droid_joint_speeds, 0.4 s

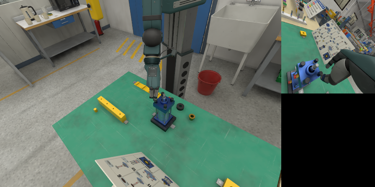R joints -54 59 102 -17 0, 387 474 212, 0 -1 -100, 59 81 -1, 13, tips 15 27 124, 15 67 125, 6 44 74. Torso joints 937. Base. Camera 581 817 645, -24 -65 -72, -89 45 -11

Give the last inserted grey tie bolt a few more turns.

[0.00, 0.18, -0.09, -0.11, 0.00, 0.87, 0.000, 0.000, 0.000, 0.000, 0.000, 0.000, 0.000, 0.000, 0.000, 0.000, 0.000, 0.000, 0.000]
